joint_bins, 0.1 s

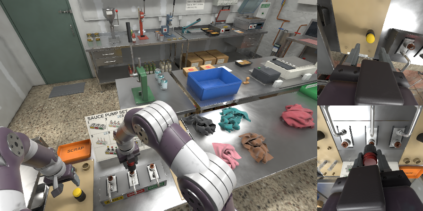R joints -29 26 29 90 -1 35 -163, 416 4 1017, 0 -1 -100, -20 98 -1, 41. L joints 16 21 34 100 0 25 -15, 403 286 995, 0 0 -100, 2 -100 0, 58. Torso joints 815. Base. Camera 24 -22 1701, 73 -22 -65, -28 -96 0

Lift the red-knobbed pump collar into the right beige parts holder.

137 122 130 134 130 127 152 95 128 128 128 128 128 128 128 158 128 128 128 128
